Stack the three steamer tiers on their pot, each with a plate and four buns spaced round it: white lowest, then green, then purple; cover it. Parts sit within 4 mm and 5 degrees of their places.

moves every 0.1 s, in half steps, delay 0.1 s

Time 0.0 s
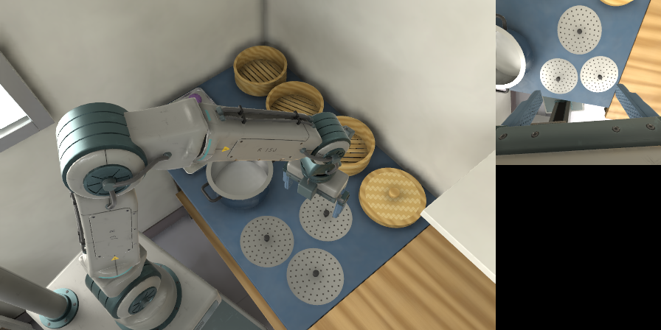C559 R525695343501600500581500441110e449600317

hold
R502506510
R504514528501498499500
R509528552501494499500
R512540573500490500500
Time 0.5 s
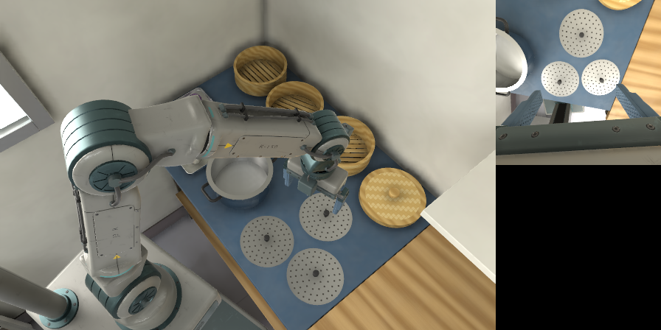C559 R526697348501600501581500442110e450601318

R515548587500488500500
R516550593500488500500
R516550593500488500500
R514550591500488500460
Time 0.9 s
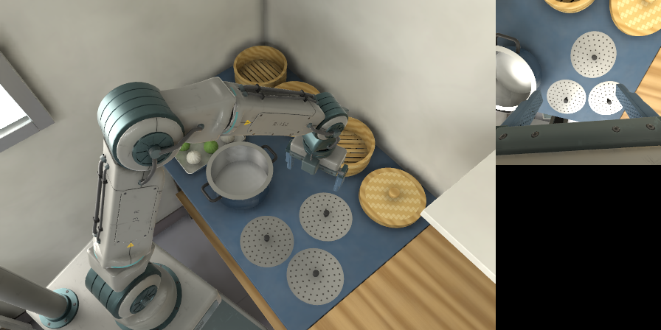C559 R529707366501600500586500449110e458606330

R514552591501488499460
R517550591501490499460
R517550591500490500460
R516550593500488500464
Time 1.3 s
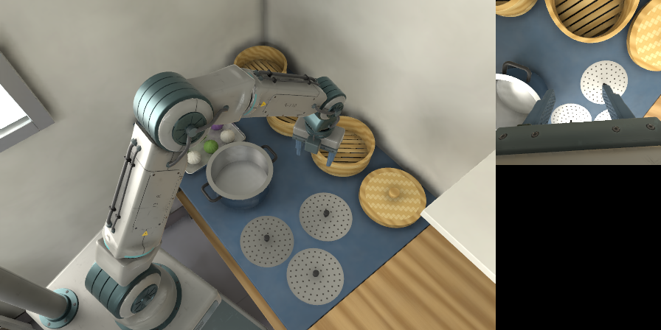C559 R532718386501600500590499457056e466616343

R514552591501488499500
R514550591501488499500
R514548589501488499500
R514546583500488500500
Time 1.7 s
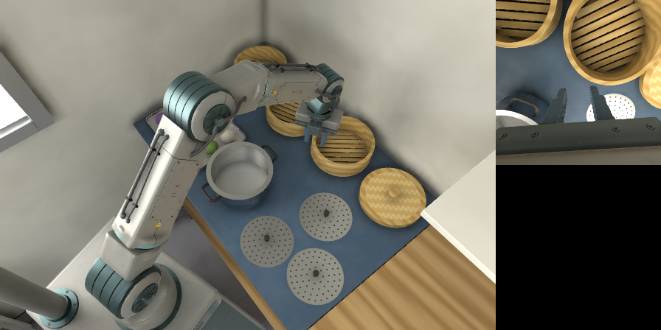C559 R535729406501600500594499465034e473629356

R512536567500492500500
R509526546501496499500
R504514525501498499500
hold
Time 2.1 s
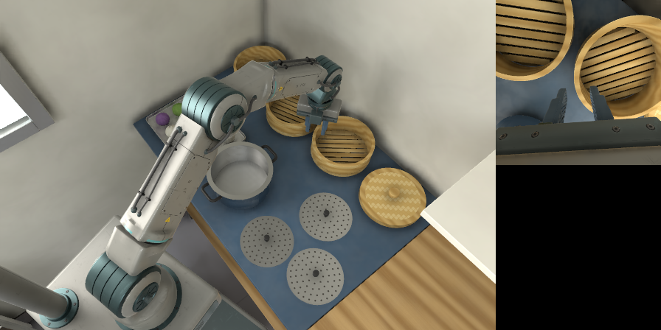C559 R537736419501600500595499470034e477641365

hold
hold
hold
R500502500
R501518501
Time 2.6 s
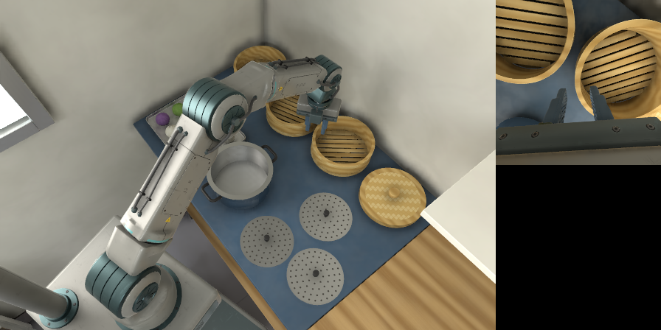C559 R537737420501600500595499470034e478642365

R501536501
R501558501
R501568501
R500560500
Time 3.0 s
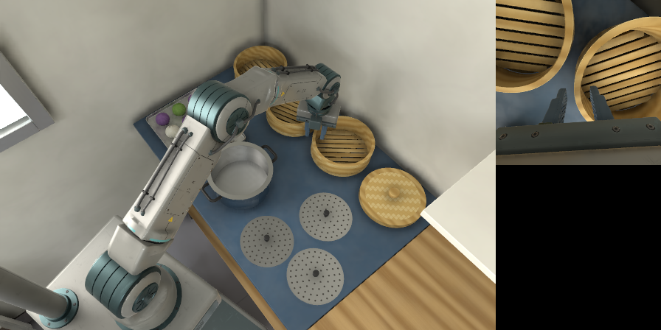C559 R538746420501600500595499470034e479646367

R500540500
R500518500
hold
hold
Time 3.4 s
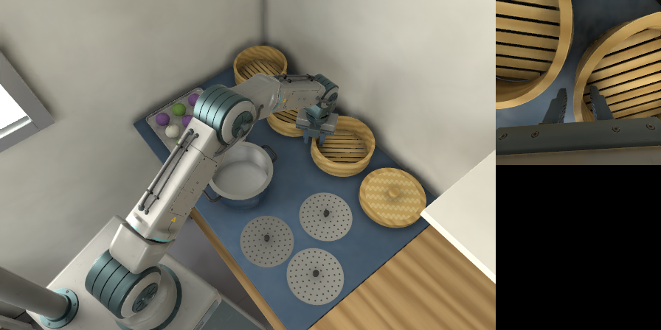C559 R538753420501600500595499470034e481651369

R499498499500498500466
hold
R500500500
hold
hold
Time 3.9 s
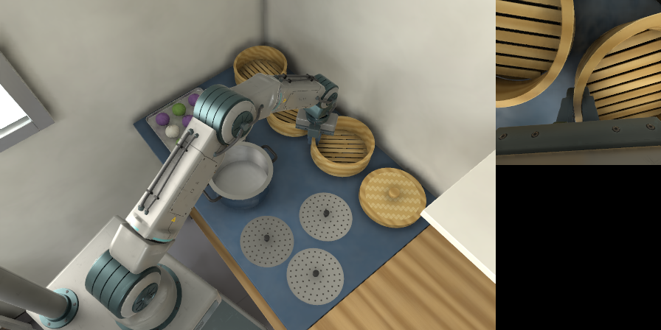C559 R537753420501600500596499471009e481651369

hold
R499486499500504500500e490492502
R496468496500510500500
R483446492501518499500
R470428486500526497500
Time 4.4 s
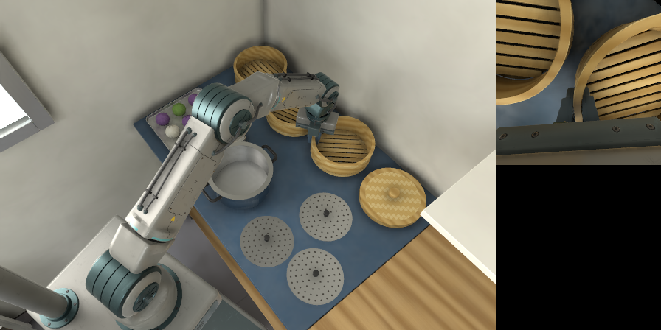C559 R537750420500600500595500468009e480649368

R452422478499528499500
R438426473500528500500
R429438468500530500500
R421450465499530499500
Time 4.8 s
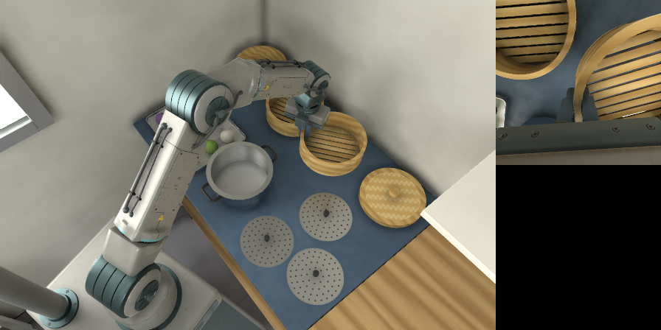C559 R527735416501600501586500449009e470634364

R413464462499530499500
R410474459500530500500
R409482458499530501500
R409488457497530500500
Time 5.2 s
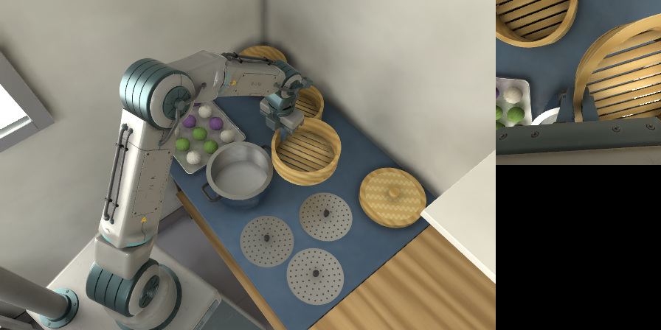C559 R509727407501600501572500431009e455620357

R407494459497530500500
R409498458499528499500
R416500461500528500500
R425500467500528500500
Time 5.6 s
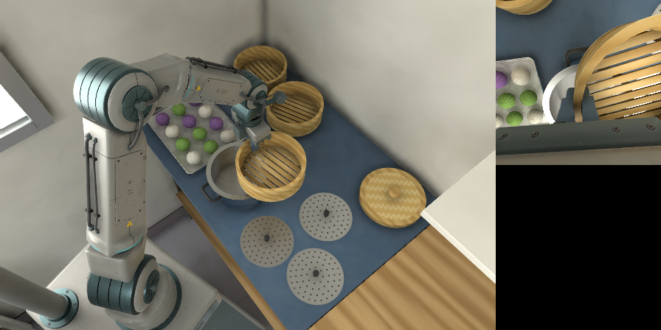C559 R489726398501600501555500416009e443611348

R442498474499520501500
R462498482497510500500
R484500491499504499500
hold
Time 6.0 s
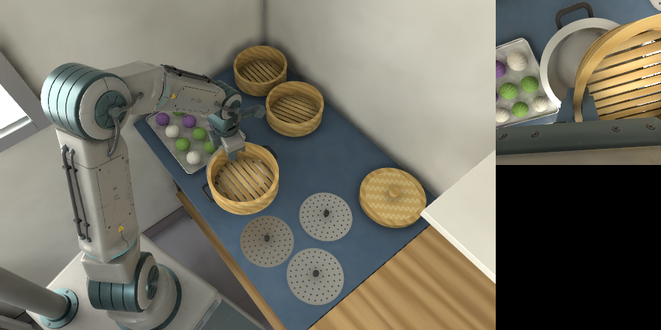C559 R477726393501600501541500409009e436607342

R500498500
hold
R499500504
R497502519497500500500
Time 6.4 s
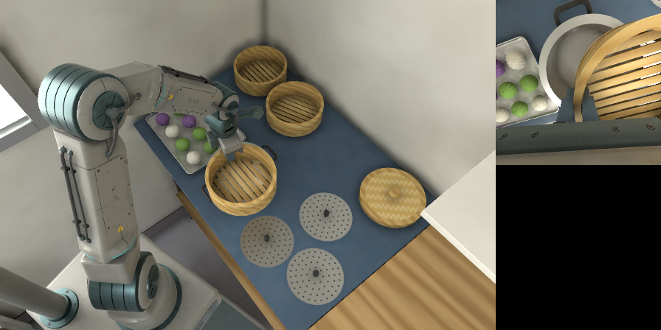C559 R476726392501600501541500409009e436607342

R495506536e492516533
R491510554e491522543
R489512563e494526546
R493508553e496522537
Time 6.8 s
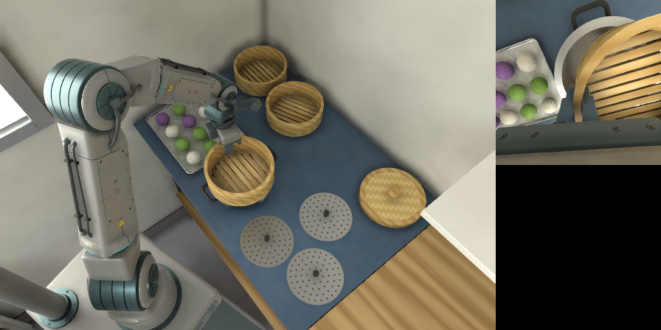C559 R474728401501600500540499409009e435610348

R495506536e497516524
R498508517e499510516
R502512504e502508510
R501512499e502506507
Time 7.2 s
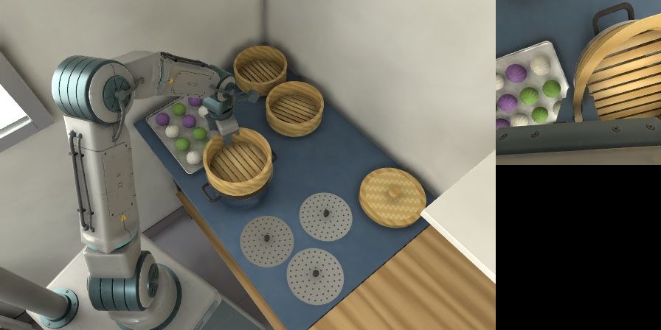C559 R473730408501600500541500409009e434613354

R500512497e502504507
R500510500e500504508
R500510500500500500518e499504507
R501506499
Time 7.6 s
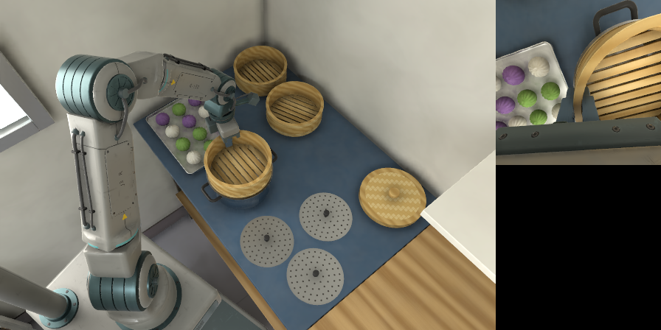C559 R473732408501600500541500409011e435614355

hold
R500500500
hold
hold
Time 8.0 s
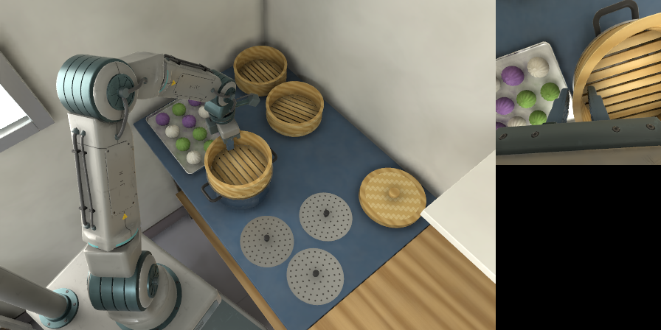C559 R473733408501600500541500409027e435615356

hold
R501478499500502500500
R501454499
R505424494500506500500
R512406490500510500500
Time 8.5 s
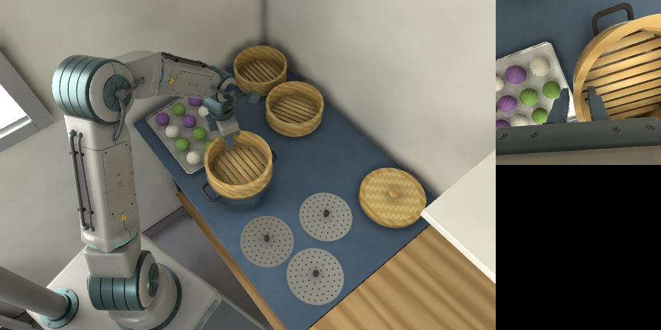C559 R474728408501600500540500408027e434613353

R525398482500512500500
R537404474500512500500
R556422462500512500500
R573442450500512500500
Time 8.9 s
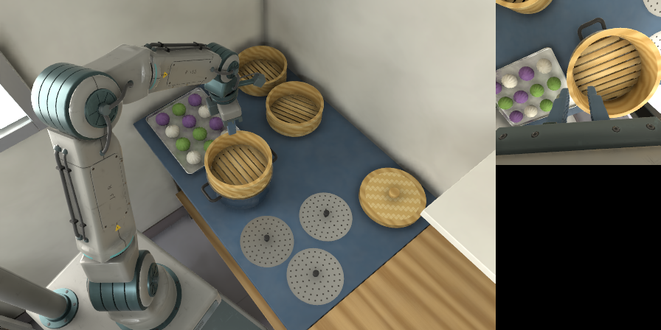C559 R479707404501600500532500405027e434606341

R584470441500512500500
R588492439499510501511
R589510438499510501500
R589522438500512500500
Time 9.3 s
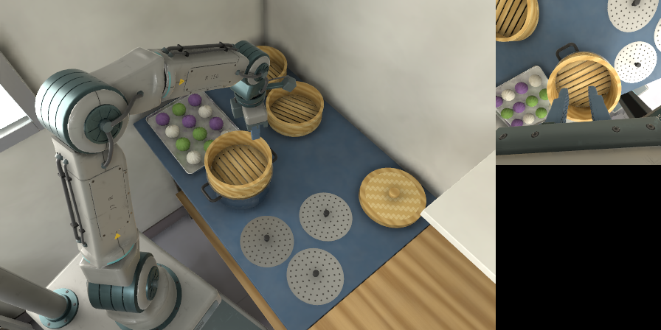C559 R496700392501600500524500403038e439604336

R586534438501510499500
R582544442500506500500
R578554447e547526532
R577562448
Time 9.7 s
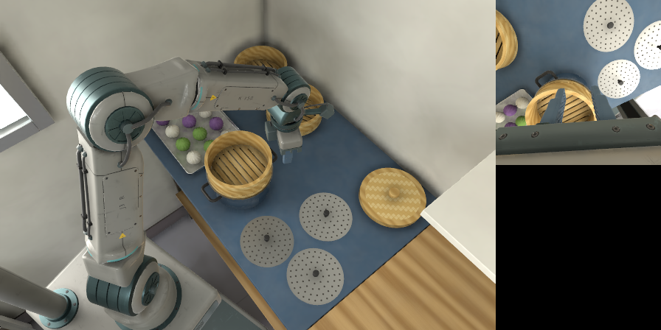C559 R514706379500600501517500401038e448607339

R573568450
R569572452
R562578456
R556584462
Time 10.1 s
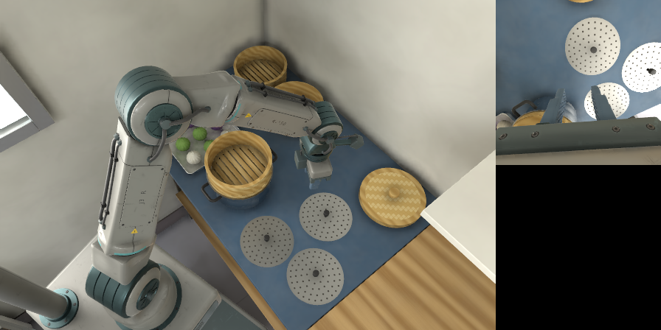C559 R530721368500600500517500401038e461614345

R544588470
R533584476
R518566486
R508546494
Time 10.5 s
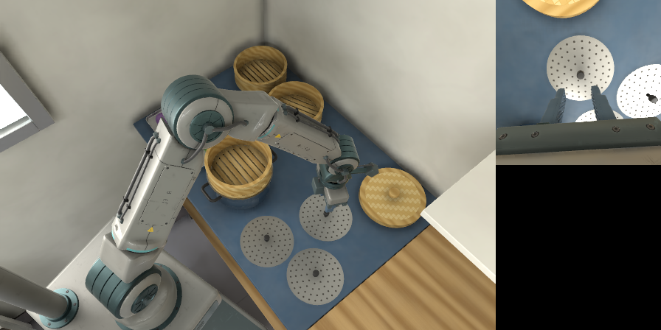C559 R540740361500600500517500401038e475624349

R501522499
R500506500
hold
hold
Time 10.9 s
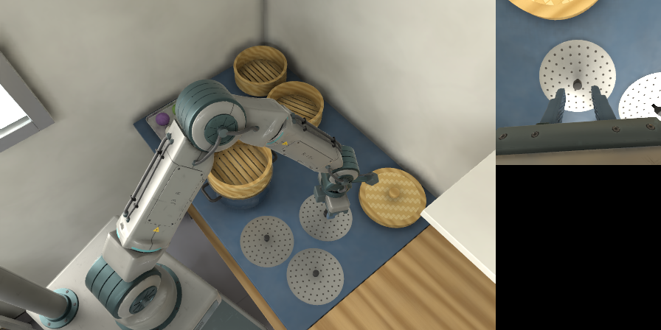C559 R541746361500600500517500401038e478627350

R500512500
R499526501
R500540503
R501544501
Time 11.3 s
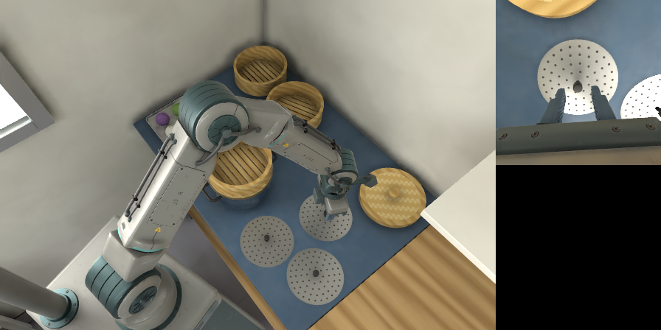C559 R541750361500600500517500401038e479629351

R500538500
R500526500500500497500
R500514500
hold
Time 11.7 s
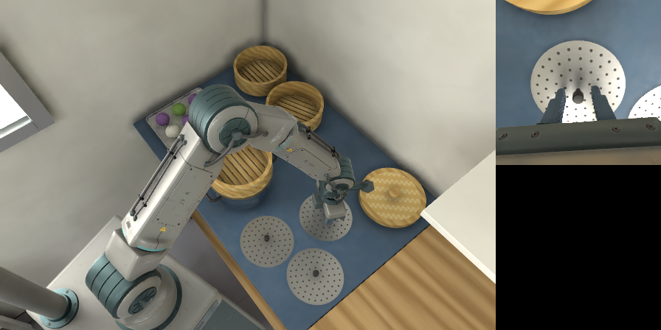C559 R541757361501600500517500401038e483633352

hold
R499498499500500500462
hold
R500500500
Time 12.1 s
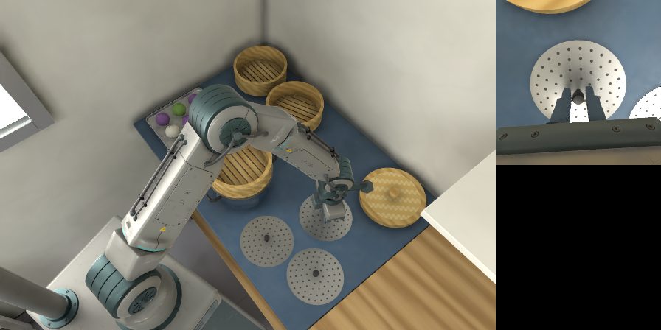C559 R541757361502600500517500401015e483633352

hold
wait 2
R500484500
R499466501
R493440502
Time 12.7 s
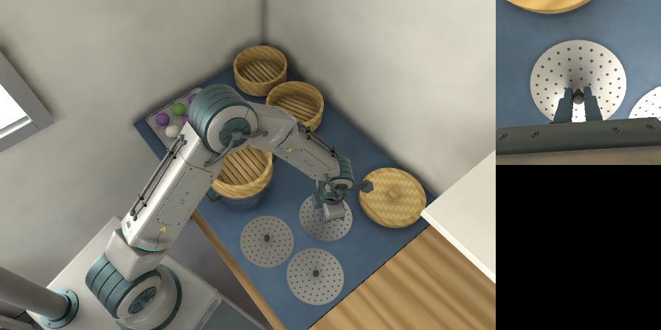C559 R541756361502600500517500401015e482632352

R487420505e456458489
R478408510e446452488
R468406514e440450483
R458410519e435450479
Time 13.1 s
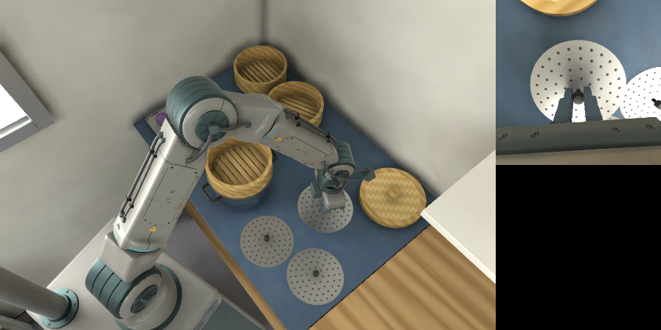C559 R539740362502600500517500401015e473624350

R449416524e434452478
R436424531e432456476
R428436534
R420450538
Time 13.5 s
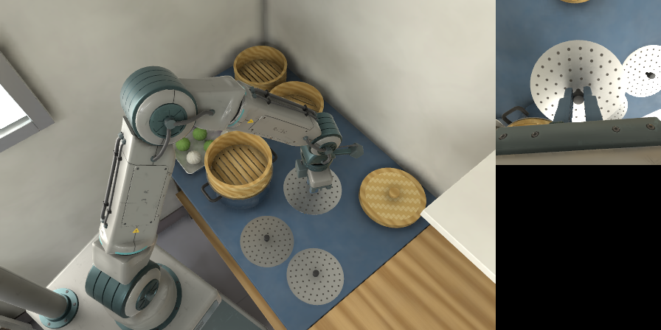C559 R528722367502600500517500401015e458613344

R414462541
R410474542
R407486543
R407494543
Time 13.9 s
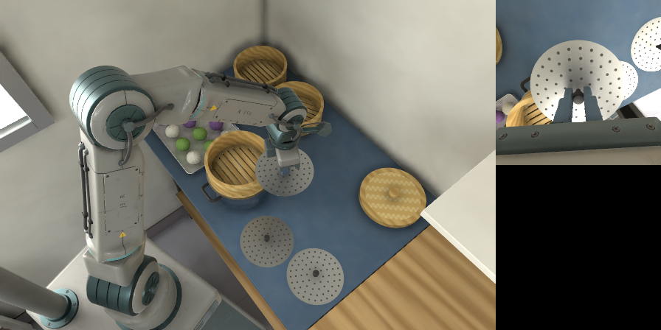C559 R509713376502600500517500401015e445606338

R409498544
R414502541
R422508535
R447516525
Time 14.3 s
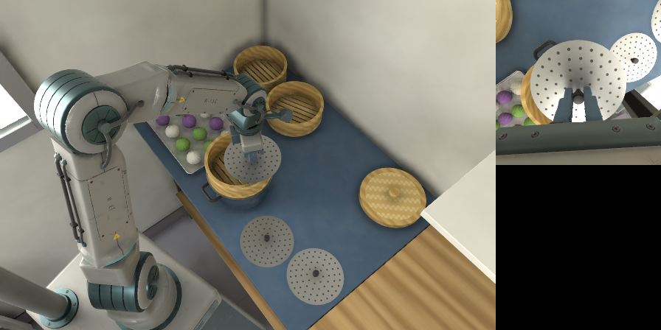C559 R489713385502600500517500401015e437604335

R471520514
R489514506
hold
hold
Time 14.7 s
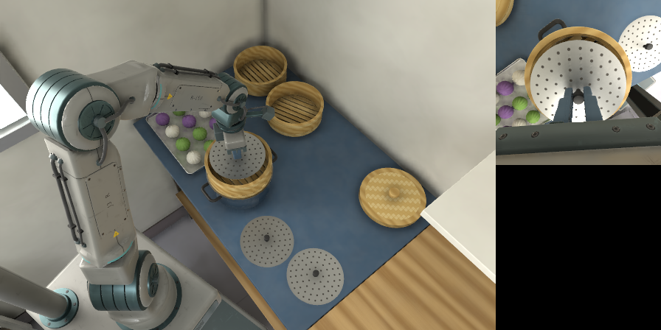C559 R481716389501600500517500401015e435604337

hold
hold
R501518499
R501540499
R501560499
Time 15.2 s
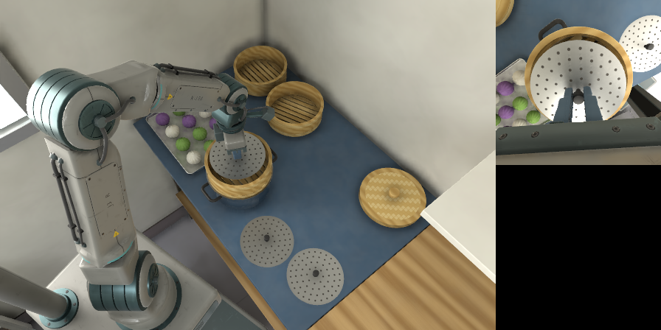C559 R482718389501600500517500401015e435604338

R501568499
R501556499
R500538500
R499518499
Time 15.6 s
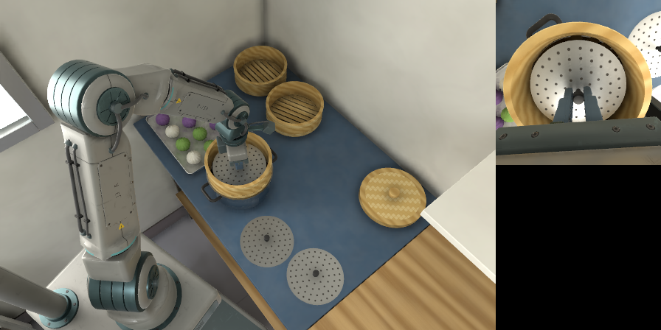C559 R482731389501600500517500401015e438609346

R500508500500500500517
R500502500
hold
hold
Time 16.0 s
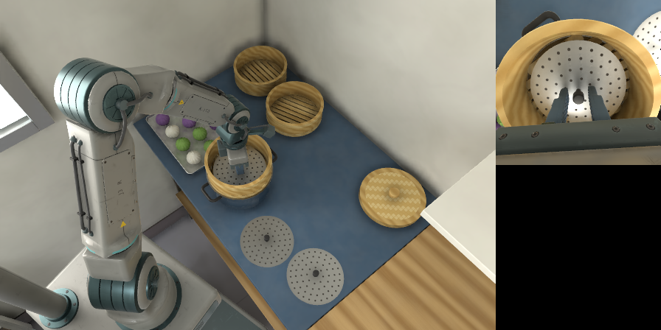C559 R482734389501600500517500401032e438610348

hold
hold
R500478500501500501500
R499452504e485484472
R496424516501504501500
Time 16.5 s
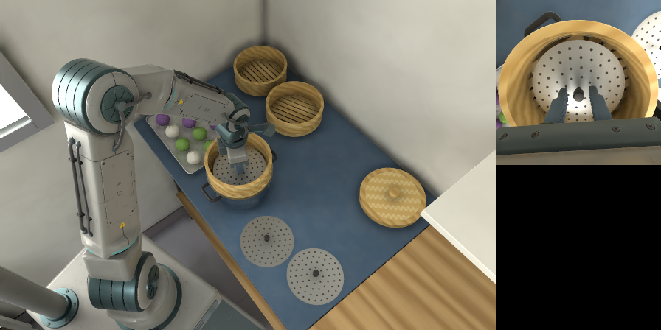C559 R482730389501600501517501401032e438609347

R492410533500506500500
R486418560500506500500
R481442583500506500522
R476474600499508501500
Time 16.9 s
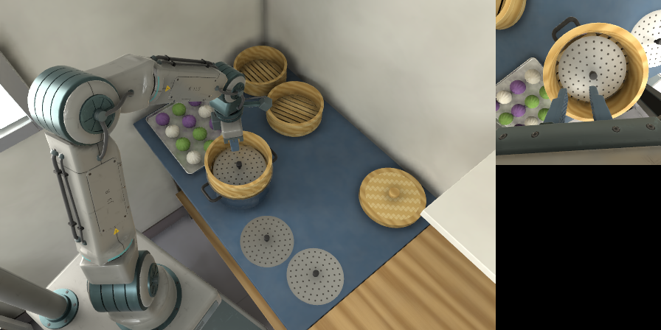C559 R479713398501600501513501401034e433606340

R475500607499508501500
R476528603500508500500
R477550593501508499500
R483578569501508499500
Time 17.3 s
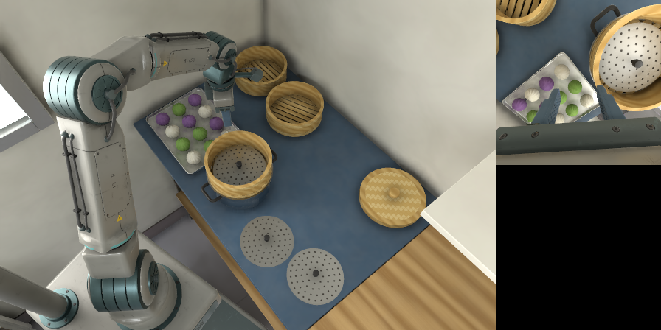C559 R474715420500600500507500400054e431613354

R491598546500508500500
R497604524501506501500
R499598513503504500500
R499574504e502536534
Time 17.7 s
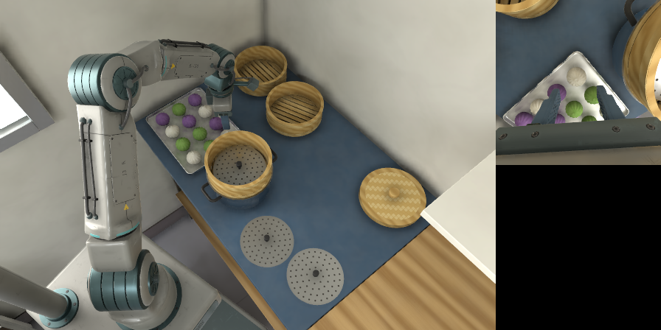C559 R472735429500600500502500400054e432625368

R500550503
R500524500
hold
hold
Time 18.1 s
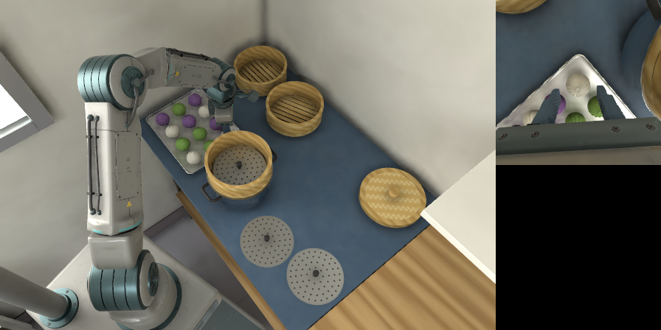C559 R472745430501600501502501400054e432631374

hold
R496510502
R490524502
R490542502
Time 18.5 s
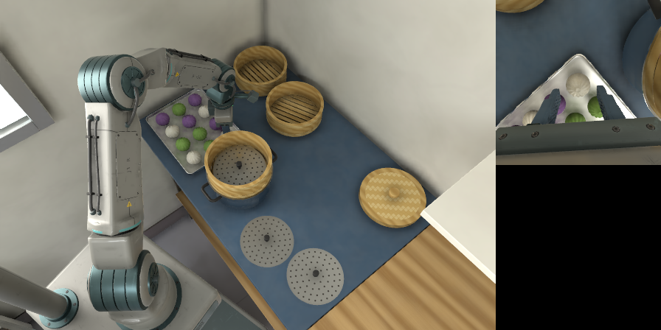C559 R471746430501600501502501400054e432631374

R496550502
R500544500
R503530500500502500493
R500516500
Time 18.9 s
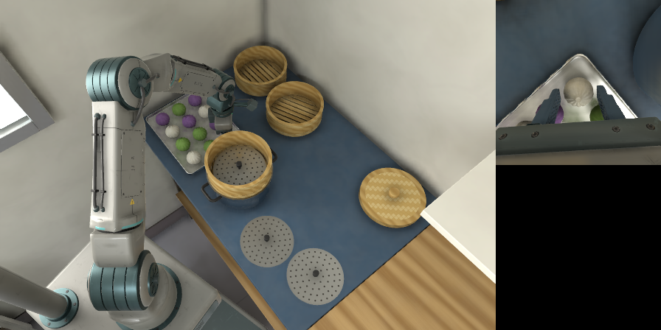C559 R470755430501600501501501400053e433636377

R500508500500500500500
hold
hold
R500500500500500500496
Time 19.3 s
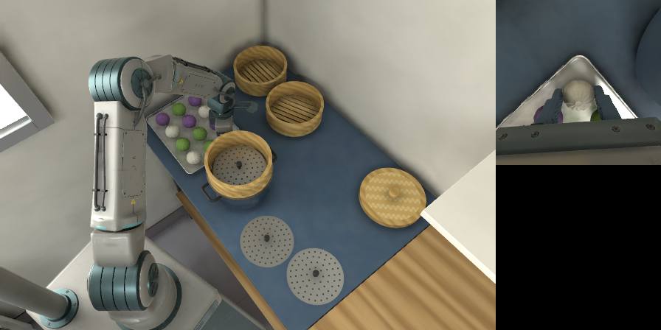C559 R471757430501600501501501400047e433637379

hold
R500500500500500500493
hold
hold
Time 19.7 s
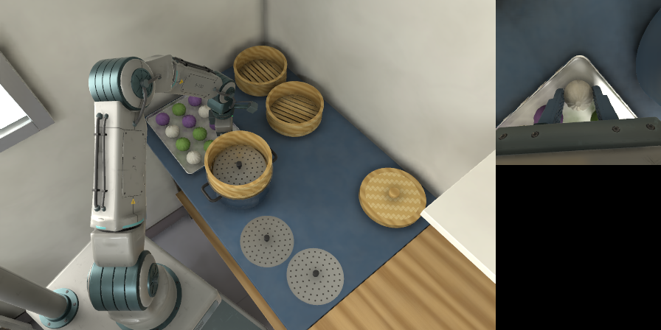C559 R471757430501600501501501400041e433638379

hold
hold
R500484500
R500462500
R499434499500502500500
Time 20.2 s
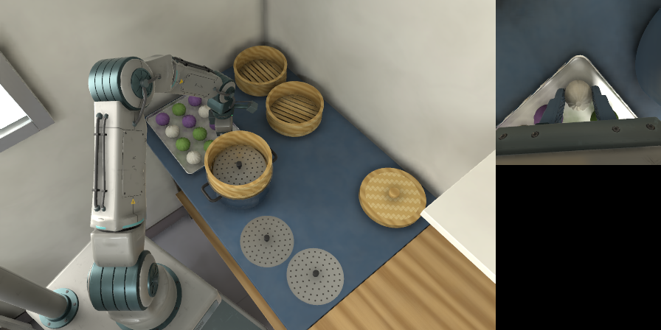C559 R471756430501600500501500400039e433637378

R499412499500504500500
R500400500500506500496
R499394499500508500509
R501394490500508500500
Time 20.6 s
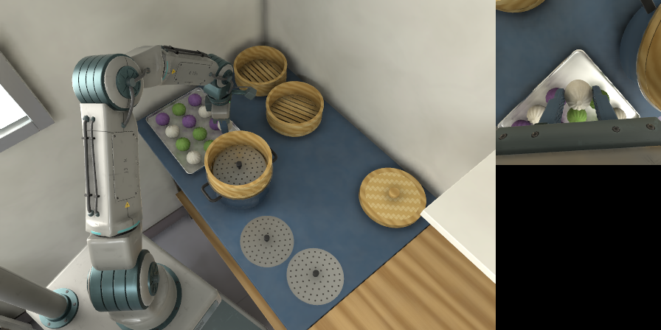C559 R470738430501600501498501400040e431628371

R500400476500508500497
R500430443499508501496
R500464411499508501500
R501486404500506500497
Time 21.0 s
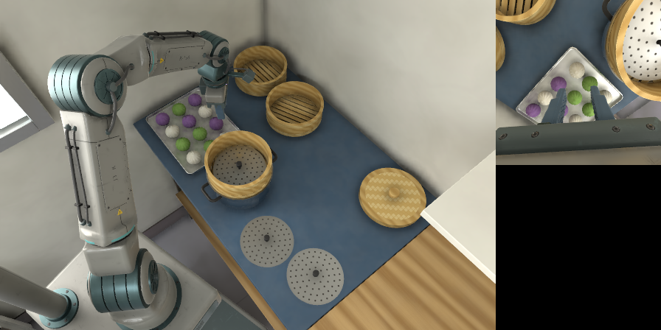C559 R470718424501600501492501400036e428617359

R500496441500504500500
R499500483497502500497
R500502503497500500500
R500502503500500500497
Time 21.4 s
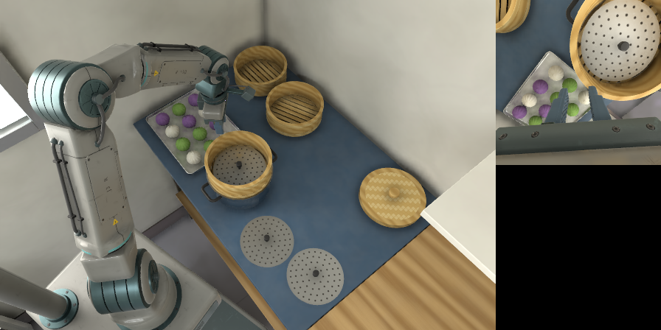C559 R470716411500600501489501401030e428611350

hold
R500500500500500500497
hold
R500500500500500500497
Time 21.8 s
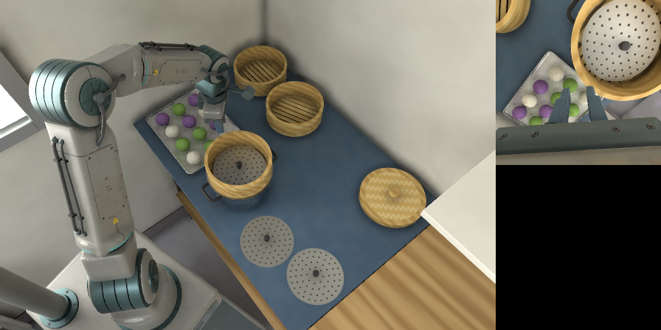C559 R470717411500600501489501401024e428611350

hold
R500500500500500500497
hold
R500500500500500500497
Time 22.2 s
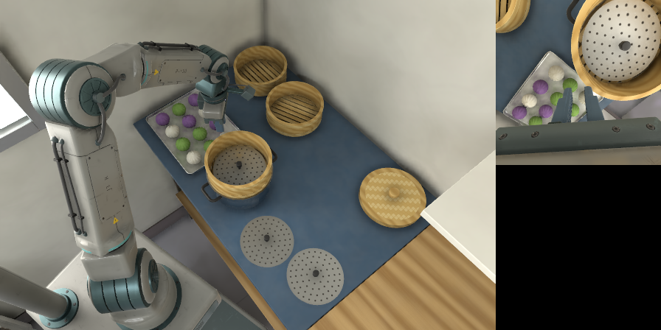C559 R470717411500600501489501401018e428611350

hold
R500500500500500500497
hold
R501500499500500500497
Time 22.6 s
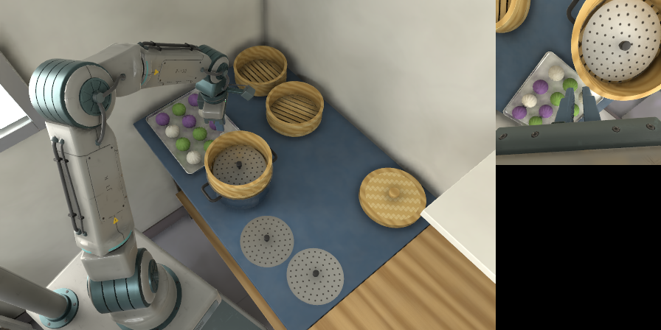C559 R470717411500600501489501401012e428611350

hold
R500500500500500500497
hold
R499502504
